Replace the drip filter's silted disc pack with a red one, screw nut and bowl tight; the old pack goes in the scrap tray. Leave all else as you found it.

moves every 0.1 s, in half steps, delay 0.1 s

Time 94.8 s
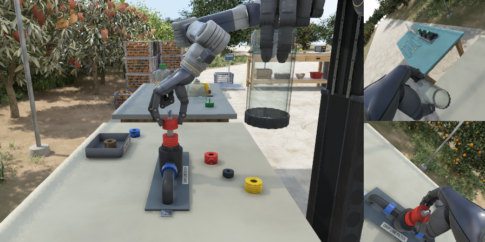C516 R492551434500600500400500495034t515521624i524570626m507571625r490543556l478542551e506493513 L529503348500600500526500597049t515486624i524422626m505422626r490457556l478459551e610460345

R501520504t500499500i500502500m500501500
Rt500498500i500503500m500503500
R503500501t500497500i500504500m500504500
Rt500493500i500508500m500508500r500499502l500499501
Ri500508500m500508500r500496504l500499504
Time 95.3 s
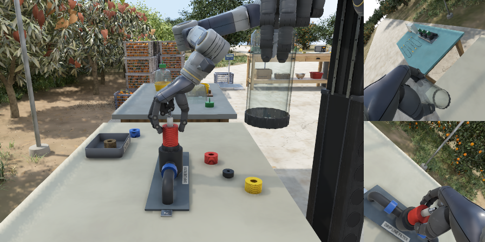C516 R492556434500600500400500495042t515517625i524574626m507575626r490543556l478542551e507496513 L529503348500600500526500597049t515486624i524422626m505422626r490457556l478459551e610460345

Rr500499505l500499503
Rt500499500r500499503l501499505
R501490504t500499500i500501500m500501500r500501504
R501472504l501499504e496482499
R501452502r500500503e493472498
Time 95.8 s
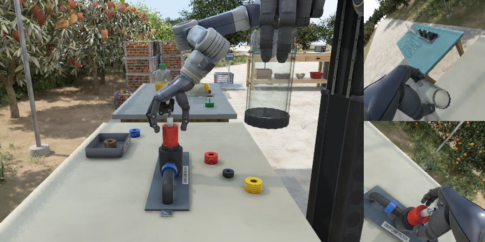C516 R492554434500600500400500495055t515512625i524582626m507582626r490541562l479540557e506496514 L529503348500600500526500597049t515486624i524422626m505422626r490457556l478459551e610460345

R501436502r500500502e493470498
R503424503e493466498
R504422505r500499501e493462498
R509432510r500499501e494468502
R521450519e496478508
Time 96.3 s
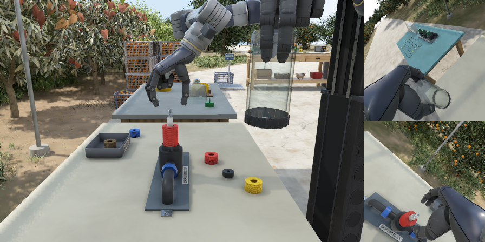C516 R492536434500600500400500495055t515511625i524582626m507582626r490541565l479539559e504487514 L529503348500600500526500597049t515486624i524422626m505422626r490457556l478459551e610460345

R537472532e498492515
R556490543e499502523
R567506552e501512525
R570520556e503514522
R565540553e500498521
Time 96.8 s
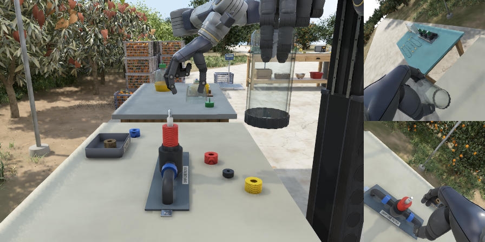C516 R505532445500600500400500495055t515511625i524582626m507582626r490540566l479539559e504485519 L529503348500600500526500597049t515486624i524422626m505422626r490457556l478459551e610460345

R556564545e502508514
R545580536e506534513
R536590527e509544508
R526590521e511542503
R521586519e511540503
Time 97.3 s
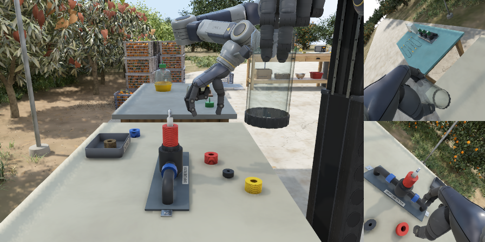C516 R518549454500600500400500494055t515511625i524582626m507582626r490540566l479539559e505491523 L529503348500600500526500597049t515486624i524422626m505422626r490457556l478459551e609460345

R518576517e513536500
R514560512e509528501
R509548510e511530503 Lt502450481
R506544506e513532507
R506540505
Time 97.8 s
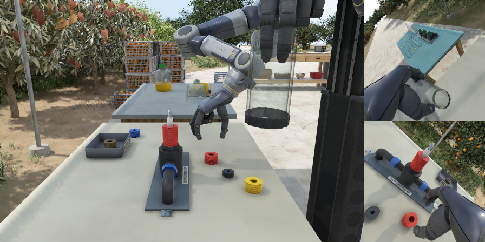C516 R522569457500600500400500495055t515511625i524582626m507582626r490540566l479539559e508501523 L529503348500600500526500597049t515486624i524422626m505422626r490457556l478459551e609460345

R506532505
R503522503 Lt506451481m501527490
hold
hold
hold
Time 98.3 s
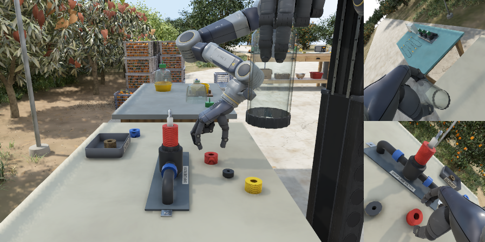C516 R522577458500600500400500495055t515511625i524582626m507582626r490540566l479539559e510505524 L529503348500600500526500597049t511487624i525422626m508422626r490457556l478459551e609460345

R501510504 Lt508450481i496527493m498526491
R501524504t500504500i500496500m500495500
R501532504i500495500m500494500 Lt510450481
R503534501t500505500i500495500m500494500e505510494
R503528503t500505500i500494500m500494500
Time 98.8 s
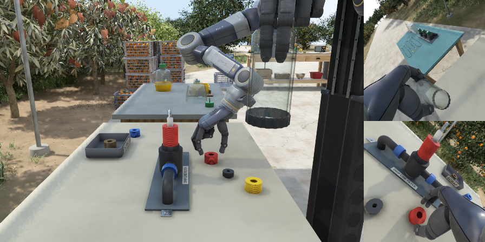C516 R522581458500600500400500495049t515514625i524579626m507578626r490540566l479539559e511507524 L529503348500600500526500597049t513487624i524422626m507422626r490457556l478459551e609460345

R503520501i500494500m500494500
R501512502t500504500i500494500m500494500
Rt500505500i500493500m500494500
Rt500500499i500493500m500499500
Rt500507499i499497499m500497499
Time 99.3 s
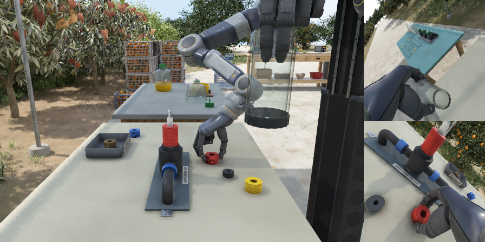C516 R522586458500600500400500495036t515518625i524570626m507570626r490540566l479539559e512509523 L529503348500600500526500597050t515487624i524422626m507422626r490457556l478459551e609460345

R501496504t501515497i499495498m500495497r500500497l500500498
R501482502t501518497i499495498m499493497l501500497
R501464502i499493498r500500497
R501444502t501516497i499491498m500492498r500500497l501501497e489476504
R500428500r500500497e486468502
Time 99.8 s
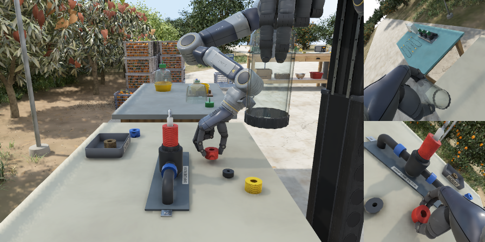C516 R522582458500600500400500495035t515520624i524570625m506569625r490540563l479539557e511508524 L529503348500600500526500597050t515487624i524422626m507422626r490457556l478459551e609460345

R495420497t501517497r500500497l500500498e486466502
R490416495r500501497l500500498e486464502
R486410490t502519496i498491498m499491497l500500498e485462500
R481406485r500501498l500501498e486458496
R478406482e487456492
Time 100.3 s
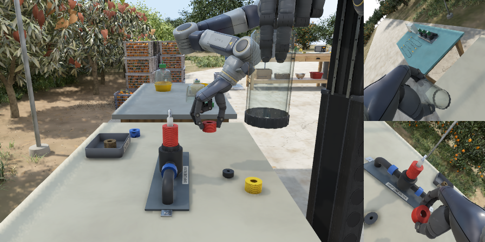C516 R520560456500600500400500495034t515520624i524569625m506569625r490541558l479540553e507498524 L529503348500600500526500597050t515487624i524422626m507422626r490457556l478459551e609460345

R474408479r499501499l500501499e487454492
R462416472
R449428464
R437450453r500501499l500501499
R431468446e496474474 Lt507449480
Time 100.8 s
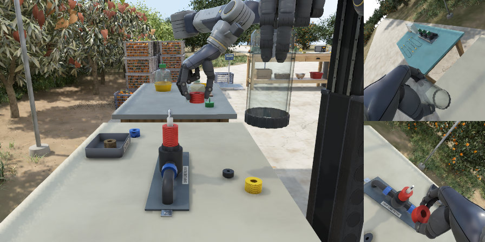C516 R510536448501600500400501495034t515520624i523570625m506569625r490542557l478541552e504486521 L529503348500600500526500597050t515487624i524422626m507422626r490457556l478459551e609460345

R434484450e499480469
R443496457e500494475
R459502471e500496481
R474502483e500496487
R487500493e501504496
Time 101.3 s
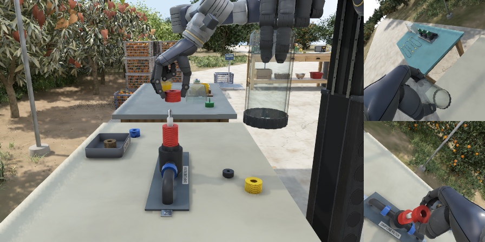C516 R493532435501600501400501494034t515520624i523570625m506569625r490542556l478542551e504482514 L529503348500600500526500597050t518487624i524422626m507423626r490457556l478459551e610460345

Re501506497
hold
hold
Rt500518496r500501500
Lt503449481
hold
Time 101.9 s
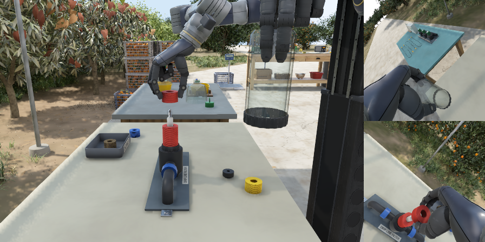C516 R492532434500600500400500495034t515520624i523570625m506569625r490543556l478542551e504483513 L529503348500600500526500597050t518487624i524422626m507423626r490457556l478459551e610460345

R503500503
hold
hold
hold
R499512503
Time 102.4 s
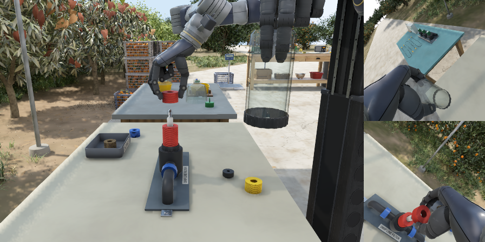C516 R492533434500600500400500495034t514520624i523569625m506569625r490543556l478542551e504483513 L529503348500600500526500597050t517487624i524422626m507423626r490457556l478459551e610460345

R499524503
R499528504
R501528504
R501528504e502512499
R503528501e501508497
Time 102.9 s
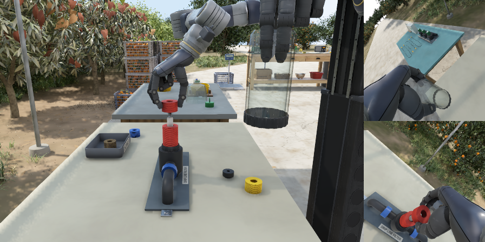C516 R491540434501600500400501495034t514520624i523569625m506569625r490543556l478542551e504486513 L529503348500600500526500597050t517487624i524422626m507423626r490457556l478459551e610460345

R501530502 Lt502449481
R501530504t501514497i500493498m500494498
R501528504t500505499i500498499m500498499
R501522504t500499500i500501500m500501500
R503512501t500498500i499502500m500502500
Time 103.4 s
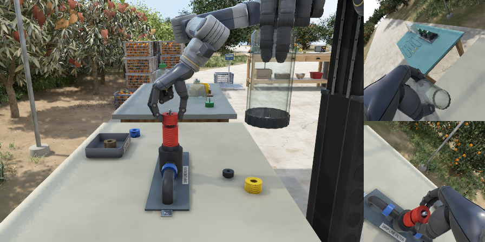C516 R491548434500600500400500495036t514519624i524570625m506569625r490543556l478542551e505490513 L529503348500600500526500597050t515487624i524422626m507422626r490457556l478459551e610460345

Rt500497500i500503500m500503500
Rt500496500i500504500m500504500
Rt500493500i500510500m500510500r500498503l500498504
Rt501496500i500508500r500499503l500499503
R501498504r500498506l501498505
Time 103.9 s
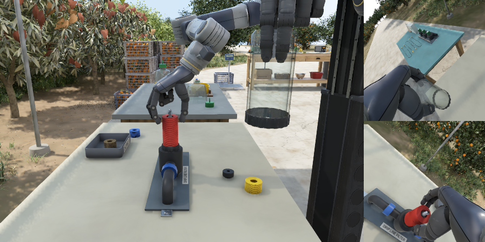C516 R491549434500600500400500495051t514512624i523578625m506578626r490542558l478541553e505491513 L529503348500600500526500597050t515487624i524422626m507422626r490457556l478459551e610460345

R501496504r500499504l501500503
R501480504l500500503
R501460504r500500502l500500502e496476499 Lt506449481m499526490
R503438501r500500502e494468500
R505426503r500500502l500500501e494462495
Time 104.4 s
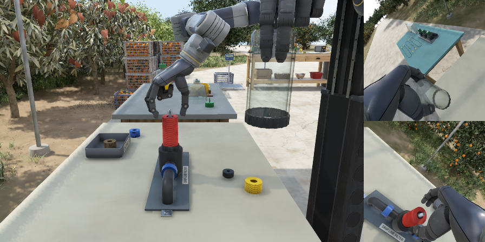C516 R491543434500600500400500495054t515512624i524581625m506581626r490541563l478540558e505488514 L529503348500600500526500597050t515487624i524422626m506422626r490457556l478459551e610460345

R518436503r500500502l500500501
R534454502
R559476500
R581494498
R594514498l501499501e508512458
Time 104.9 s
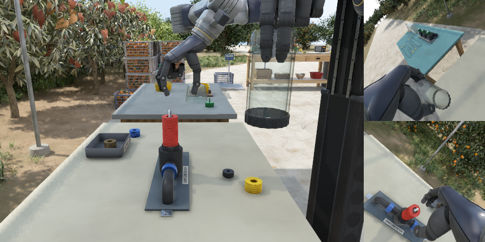C516 R501530434500600500400500495054t515512624i524581625m506581626r490541565l478540559e504482511 L529503348500600500526500597050t515487624i524422626m506423626r490457556l478459551e610460345

R594532498e508500453
R582558499e510506457
R567578500e513528462
R551592501e518548469
R538598501e518552478
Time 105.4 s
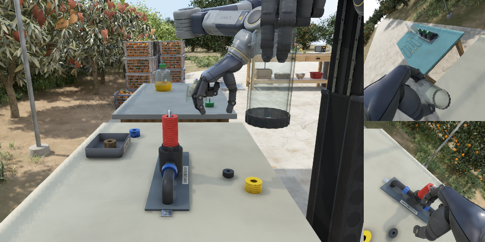C516 R522543433500600500400500495054t515512624i524581625m506581626r490541566l479539560e507486500 L529503347500600500526500597050t515487624i524422626m506423626r490457556l478459551e609460345

R532592501e517548482
R526582502t500505500i500496500m500496500e519544486
R520566502i500498500m500498500e514534491
R513552502t500503500i500497500m500497500e512526492
R509548501t500504500i500498500m500497500e511524494
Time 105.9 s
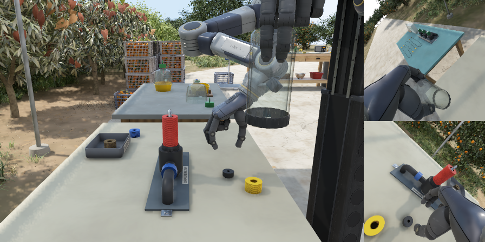C516 R530568432500600500400500495048t515516624i524579625m506579626r490541566l479539560e511499495 L529503348500600500526500597050t515487624i524422626m506423626r490457556l478459551e609460345

R505546503t500511499i500494500m500494499r500500498l500500498e511522496
R503538503t499500500i500499500m501500500r500499500l500501500e510518497
R503530503t500497500i500501500l500500501
R503516503l500500501
Rm500501500r500500501
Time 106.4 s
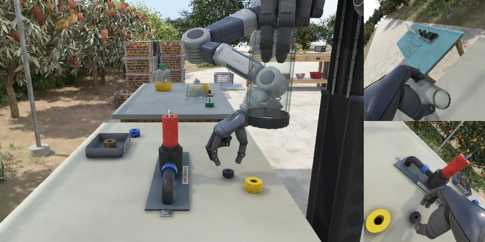C516 R531579432500600500400500495042t515519624i524576625m507577625r490540565l479539559e514504494 L529503348500600500526500597050t515487624i524422626m506423626r490457556l478459551e609460345

Rt500499500
hold
R501502502t500504500i500496500m500495500
R503516503t500505500i500495500
R503532503t500505500i500495500m500495500
R503534503t500504500i500495500m500495500
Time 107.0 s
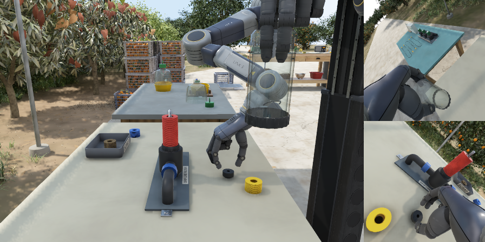C516 R531581433500600500400500495039t515520624i524574625m507574625r490540566l479539560e515506494 L529503348500600500526500597050t515487624i524422626m506423626r490457556l478459551e609460345

R503530503t500504500i500495500m500495500
R503518503t500504500i500495500m500495500e505504494
R501504504t500504500i500495500m500495500
Rt500504500i500495500m500495500
Rt500499500i500497500m500499500
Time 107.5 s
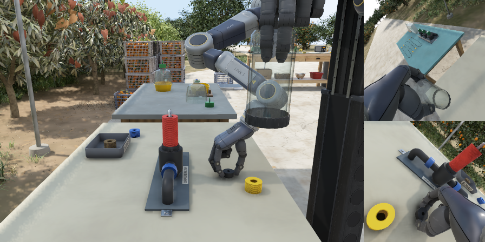C516 R532587433500600500400500495026t515525625i524566626m507566626r490540566l479539560e516508493 L529503348500600500526500597050t515487624i524422626m506423626r490457556l478459551e609460345

Rt500508498i500497499m499497498r500501499l500500499
Rt501517496i499494498m499493497r500500497l501500497
R501490502t502523493i499491497m499490496
R501472502r500500497l501501497
R501450502t502521494i498490497m500489496r500500497
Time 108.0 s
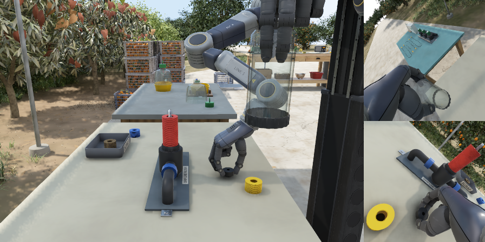C516 R532586433500600500400500495022t516527624i524564625m506565625r490540563l479539557e516508493 L529503348500600500526500597050t515487624i524422626m506423626r490457556l478459551e609460345

R501432504r500500497l500500498e485468500
R501420504r500500497l500500498e483460499
R501416502500498500500e482460503
R497414503500490500500t501521494r500501497l500501498e480458510
R490412503500482500500e477450520
